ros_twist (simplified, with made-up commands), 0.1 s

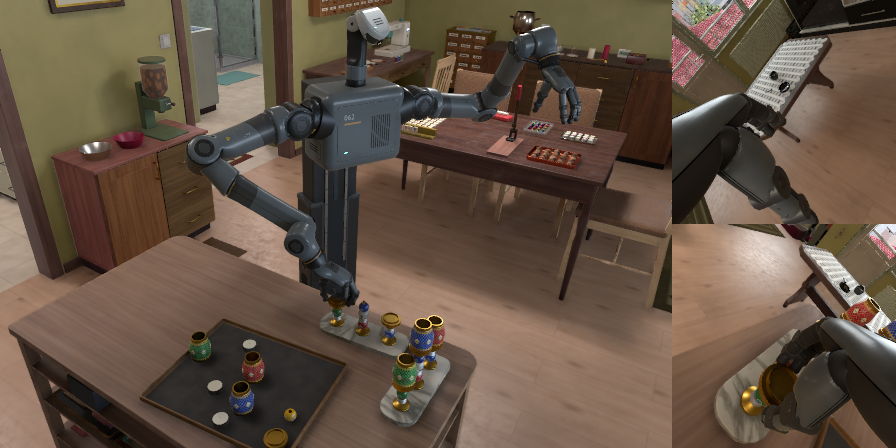R 398 -249 103, -1 0 -100, 63 77 0, 50, tips 16 13 124, 27 80 125, 6 81 125, -13 40 66. L 423 463 554, 0 0 -100, -100 0 0, 96, tips 17 13 122, 29 -106 123, 6 -107 125, -18 -107 121. Camera 1441 -857 1020, -76 43 -49, 49 87 2

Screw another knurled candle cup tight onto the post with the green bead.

right_twist: {linear: {x: 0.000, y: 0.000, z: 0.000}, angular: {x: 0.00, y: 0.02, z: -1.34}}
right_gripper: {position: 0.034}
right_thumb: {thumb_x: 0.009, thumb_y: 0.069, thumb_z: -0.010}
right_index: {index_x: 0.000, index_y: -0.034, index_z: -0.010}
right_middle: {middle_x: 0.000, middle_y: -0.038, middle_z: -0.009}
right_ring: {ring_x: 0.002, ring_y: 0.002, ring_z: -0.013}
left_twist: {linear: {x: 0.000, y: 0.000, z: 0.000}, angular: {x: 0.00, y: 0.00, z: 0.00}}
left_gripper: {position: 0.096}
left_thumb: {thumb_x: 0.000, thumb_y: 0.000, thumb_z: 0.000}
left_index: {index_x: 0.000, index_y: 0.000, index_z: 0.000}
left_middle: {middle_x: 0.000, middle_y: 0.000, middle_z: 0.000}
left_ring: {ring_x: 0.000, ring_y: 0.000, ring_z: 0.000}
